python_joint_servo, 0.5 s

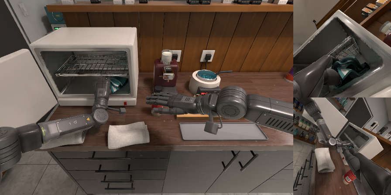R joints 83 57 -87 120 80 -32 6, 438 -81 1044, 18 30 -94, 48 80 35, 30, tips 56 104 74, 27 143 97, 4 153 102, -18 145 97, -40 123 85. L joints 68 34 -95 76 -52 -60 129, 703 195 1026, 94 2 -34, -34 -1 -94, 5, tips 18 -60 114, 22 -84 128, 4 -76 126, -10 -43 56, -22 -42 51. Torso joints 342. Base. Head 0 39. Camera 84 0 1444, 77 0 -64, 0 -100 0
right.servo_j([1.449, 1.002, -1.514, 2.088, 1.396, -0.560, 0.100])
right.gripper.move(0.030)
right.move_thumb(0.056, 0.104, 0.074)
right.move_index(0.027, 0.143, 0.097)
right.move_middle(0.004, 0.153, 0.102)
right.move_ring(-0.018, 0.145, 0.097)
right.move_little(-0.040, 0.123, 0.085)
left.servo_j([1.181, 0.596, -1.653, 1.323, -0.901, -1.042, 2.248])
left.gripper.move(0.005)
left.move_thumb(0.018, -0.060, 0.114)
left.move_index(0.022, -0.084, 0.128)
left.move_middle(0.004, -0.076, 0.126)
left.move_ring(-0.010, -0.043, 0.056)
left.move_little(-0.022, -0.042, 0.051)
torso.move(0.342)
base.move(0.000, 0.000, 0.000)
head.move(-0.002, 0.682)

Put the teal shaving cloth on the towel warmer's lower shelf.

right.move_ring(-0.018, 0.144, 0.097)
right.move_little(-0.040, 0.123, 0.086)
left.servo_j([1.185, 0.564, -1.645, 1.253, -0.911, -1.010, 2.275])
left.gripper.move(0.000)
left.move_thumb(0.019, -0.066, 0.110)
left.move_index(0.021, -0.079, 0.128)
left.move_middle(0.004, -0.071, 0.125)
left.move_ring(-0.011, -0.043, 0.056)
left.move_little(-0.021, -0.042, 0.051)
head.move(0.000, 0.680)
